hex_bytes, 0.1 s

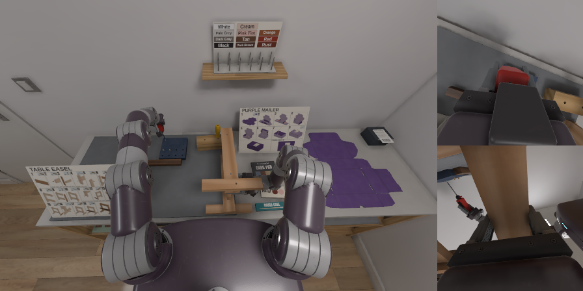R 47 768 341, -100 0 -4, 4 -6 -100, 70. L -357 717 705, -14 82 55, 97 1 24, 46. Base. Head -1 53. Camera 925, 0 80 60, 100 0 0

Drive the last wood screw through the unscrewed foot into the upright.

8008008008008008005D28167FF7E28008008009D6800800800800800
